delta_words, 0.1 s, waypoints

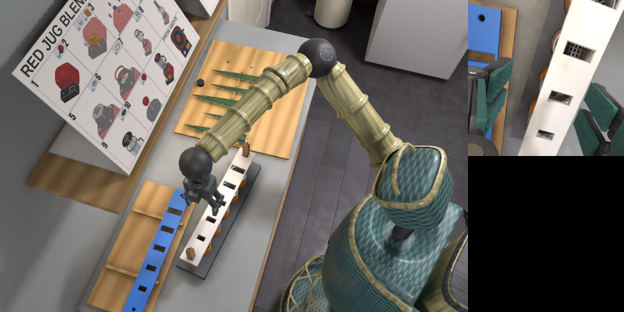R -95 1200 565, 3 100 0, 92 -3 -40, 75. Base. Camera 2223, 0 86 52, 100 0 0

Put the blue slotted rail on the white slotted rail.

R left 77 down 9 near 52 ccw 3 tipleft 1 B500500500
